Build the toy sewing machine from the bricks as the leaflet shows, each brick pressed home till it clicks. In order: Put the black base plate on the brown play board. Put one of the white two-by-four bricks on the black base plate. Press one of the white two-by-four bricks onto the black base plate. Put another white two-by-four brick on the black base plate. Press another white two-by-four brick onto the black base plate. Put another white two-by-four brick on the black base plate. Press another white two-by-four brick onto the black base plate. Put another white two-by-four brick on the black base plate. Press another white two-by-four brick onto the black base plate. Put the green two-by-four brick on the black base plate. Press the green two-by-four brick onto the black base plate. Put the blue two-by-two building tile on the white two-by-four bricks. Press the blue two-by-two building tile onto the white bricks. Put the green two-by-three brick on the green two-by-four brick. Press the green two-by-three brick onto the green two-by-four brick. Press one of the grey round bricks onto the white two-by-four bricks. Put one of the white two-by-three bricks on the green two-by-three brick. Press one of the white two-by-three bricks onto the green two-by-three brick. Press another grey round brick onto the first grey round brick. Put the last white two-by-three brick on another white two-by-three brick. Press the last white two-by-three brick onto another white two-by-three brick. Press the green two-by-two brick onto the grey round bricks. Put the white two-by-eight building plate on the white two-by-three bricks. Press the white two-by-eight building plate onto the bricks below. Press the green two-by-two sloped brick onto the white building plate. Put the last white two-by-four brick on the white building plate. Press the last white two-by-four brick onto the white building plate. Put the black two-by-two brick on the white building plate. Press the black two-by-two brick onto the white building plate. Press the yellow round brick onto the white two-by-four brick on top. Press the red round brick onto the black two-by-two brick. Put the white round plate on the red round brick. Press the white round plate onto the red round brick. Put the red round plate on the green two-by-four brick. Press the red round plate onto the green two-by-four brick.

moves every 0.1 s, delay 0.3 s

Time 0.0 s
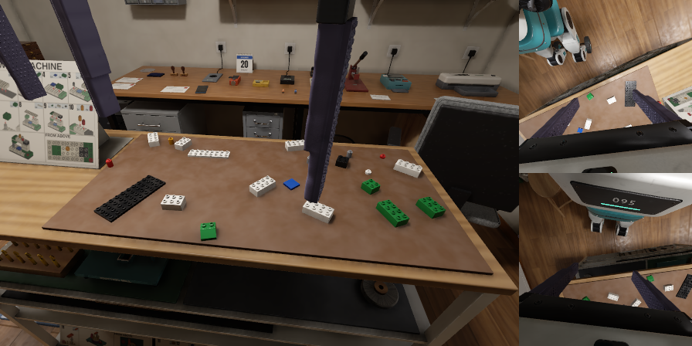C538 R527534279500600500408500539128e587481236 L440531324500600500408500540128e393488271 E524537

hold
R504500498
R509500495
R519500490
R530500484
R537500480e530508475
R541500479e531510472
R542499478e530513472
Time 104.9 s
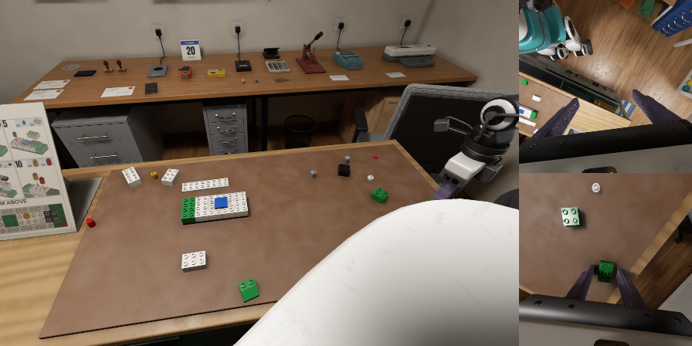C544 R612625349500600500584500555038e624531280 L388529211500600500427500432128e418485147 E457543

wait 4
R499492500
R496484500
R482480499500496500500
R466480499501493500500e499498502
R455487499500491500500e499501507
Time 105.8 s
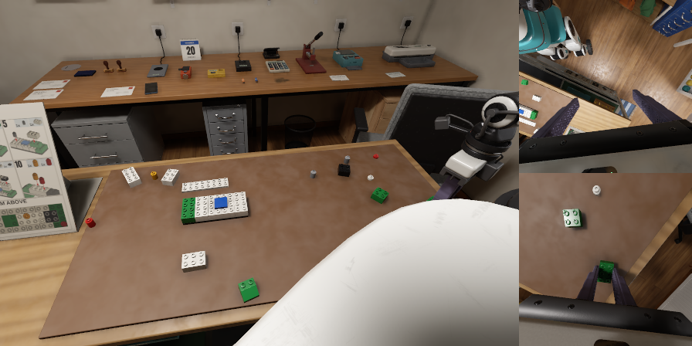C544 R611621349500600500584500555031e624530279 L388529211500600500427500432128e418485147 E457543

R450494500500489500500e497502516
R447498500500488500500e496503521
R447499499499488500500
R447499499499488501500
R447499500500489501500
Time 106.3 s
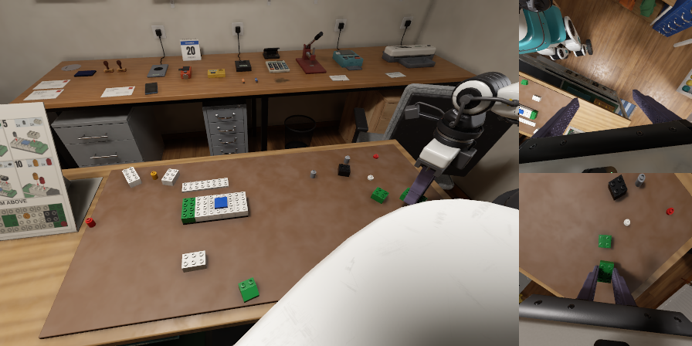C544 R590615349501600501574499568031e623529282 L388528211500600500427500432128e418485147 E457543

R447498500500489501500
R447498499500488501500
R447499499500488500500
R447499500500489500500
R447498500500489501500
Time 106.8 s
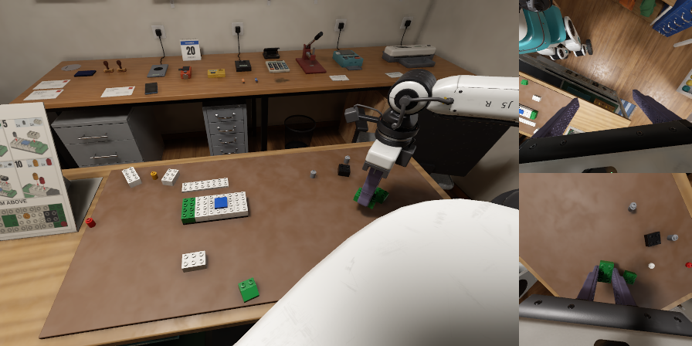C544 R561614348501600500557499582031e618532298 L388529211500600500427500432128e418485147 E457543

R447498500500488501500
R447498499500488501500
R447498499500489501500
R447498500500489500500e457511533
R447498500500488500500e453508530
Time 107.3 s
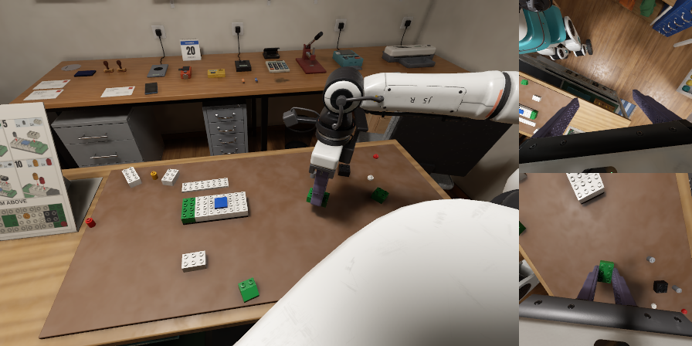C544 R532613347500600500537500593031e604538320 L388529211500600500427500432128e418485147 E457543

R447498500501488501500
R447499499501488501500
R447498499500489501500
R447498500500489500500
R447499500501488500500
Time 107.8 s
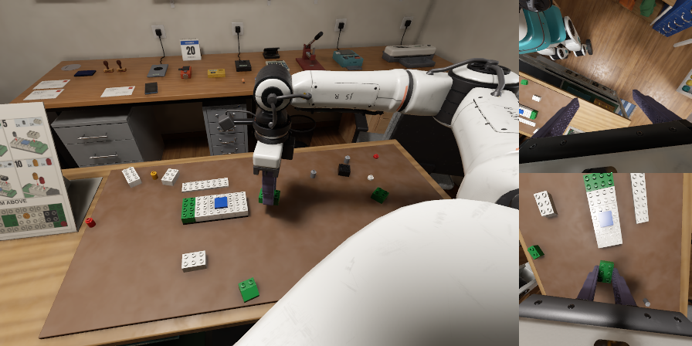C544 R503612347500600500516500599031e580544337 L388528211500600500427500432128e418485147 E457543

R448499499501488501500
R449499499500489501500
R453500500500490501500
R468506500501493501500
R485512500501496501500
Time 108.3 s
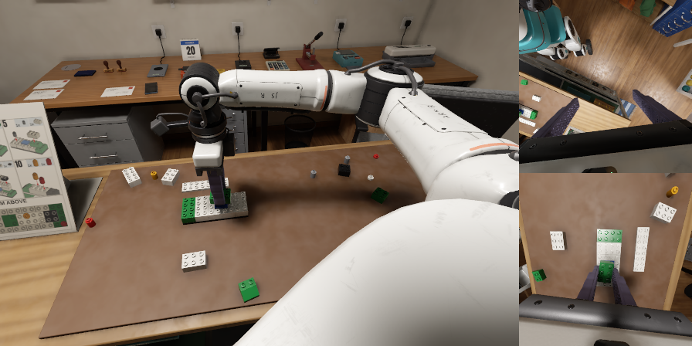C544 R474612346501600500494500600031e551547343 L388528211500600500427500432128e418485147 E457543

R496509500
R500503501
hold
hold
R500503499
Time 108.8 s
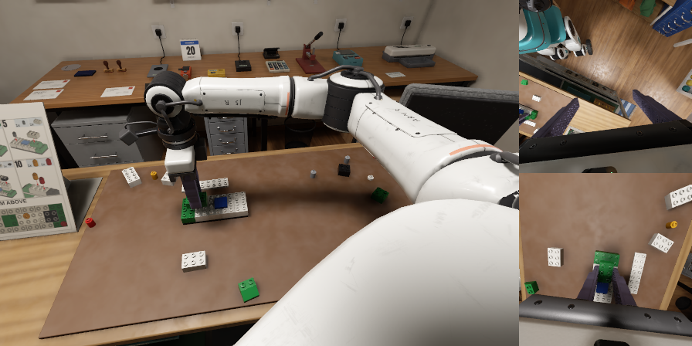C544 R462615346500600500484500599031e537549342 L388528211500600500427500432128e418485147 E457543

R500506499
R500506499
R500505500
R501503501
R502501501
R502501500
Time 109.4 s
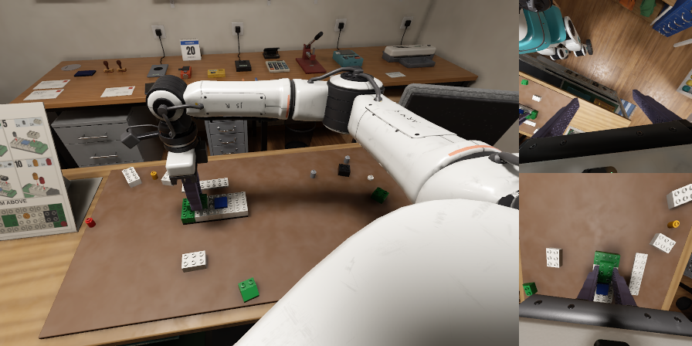C544 R462617346500600500485500599031e537550342 L388528211500600500427500432128e418485147 E457543

R500501499
R498501498
R496501498
R497501500
hold
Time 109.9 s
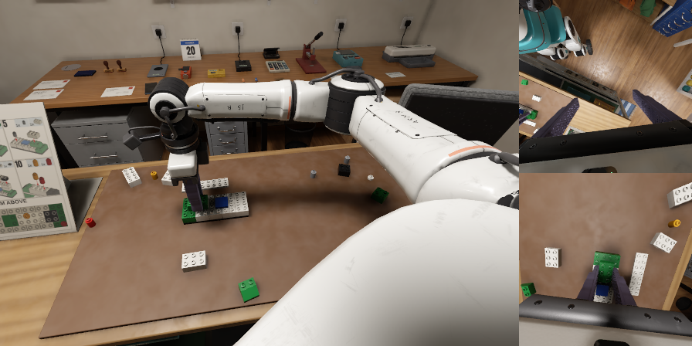C544 R462617346500600501485499599031e537550342 L388528211500600500427500432128e418485147 E457543

R500502501
R500503500500499500514
hold
R500503500500500500500
hold
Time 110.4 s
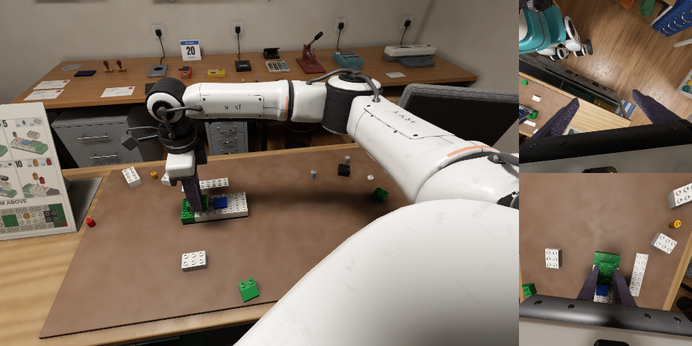C544 R462617346500600500484500599031e537550342 L388528211500600500427500432128e418485147 E457543

hold
hold
R500497500
R500488500
R500480500
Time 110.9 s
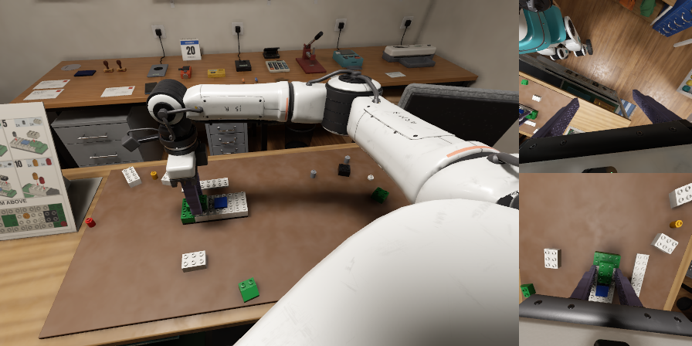C544 R462618346500600500484500599045e537550342 L388528211500600500427500432128e418485147 E457543

R500485500
hold
hold
R500500500500500500468
R500500500
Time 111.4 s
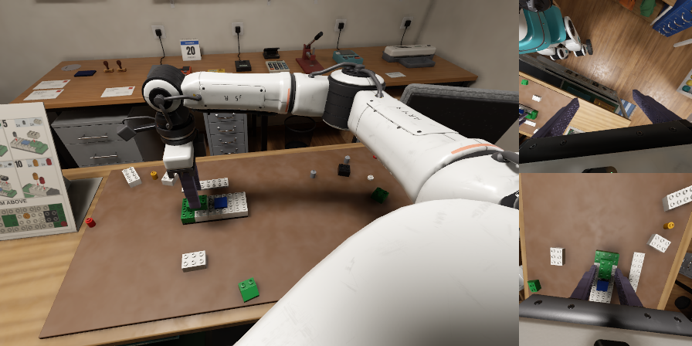C544 R462612346500600500484500599045e537548342 L388528211500600500427500432128e418485147 E457543

hold
hold
hold
hold
R500501500
R500504500
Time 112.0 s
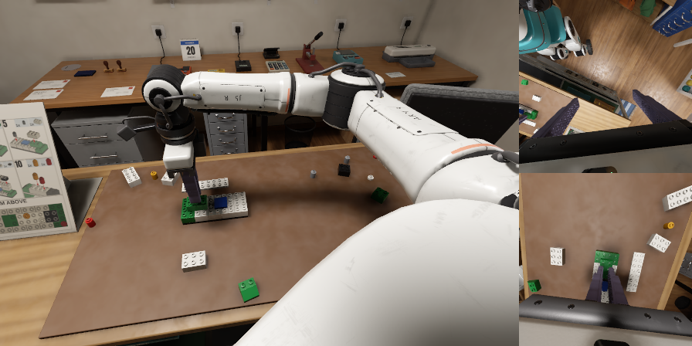C544 R462612346500600500484500599013e537548342 L388528211500600500427500432128e418485147 E457543

R500507500
R500513500
R500516500
R500517500
hold
hold
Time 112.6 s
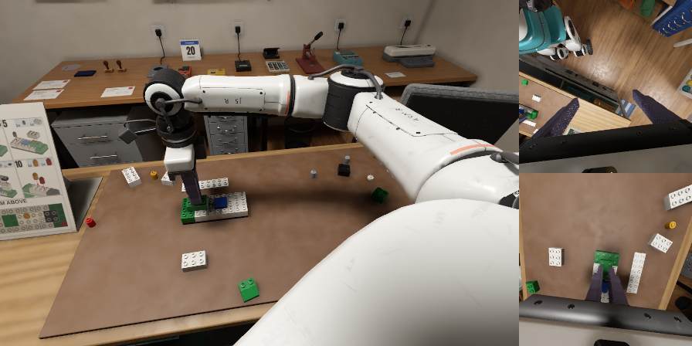C544 R462615346500600501484499599013e537549343 L388528211500600500427500432128e417485147 E457543

R500506500e501499500
R501498500e501494501
R501489500
R505482502
R519483508
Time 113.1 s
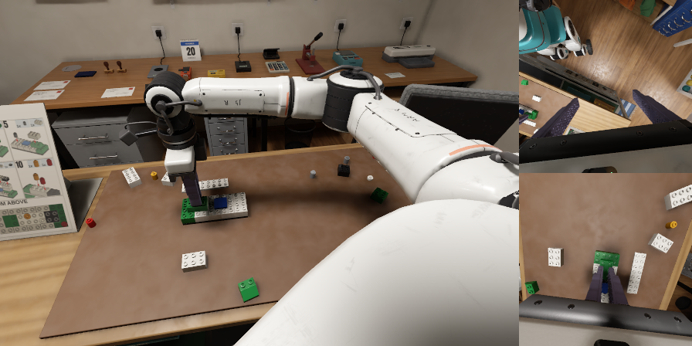C544 R462615346500600500484500599013e537548342 L388529211500600500427500432128e418485147 E457543

R535490515
R544498519
R547504521
R549508521
R549508521499500499526
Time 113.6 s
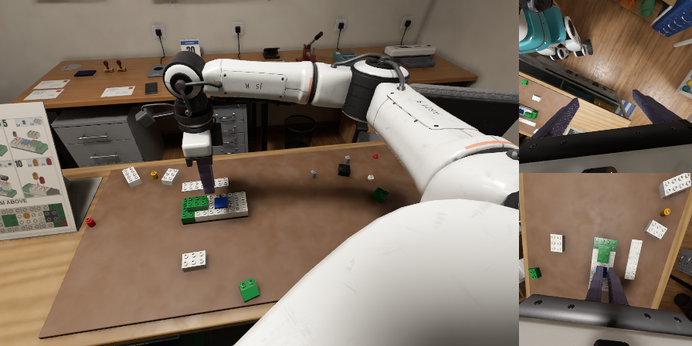C544 R473608350500600501484499599013e545545343 L388528211500600500427500432128e418485147 E457543

R548507521
R548508521
R549508521
R549507521
R548507521
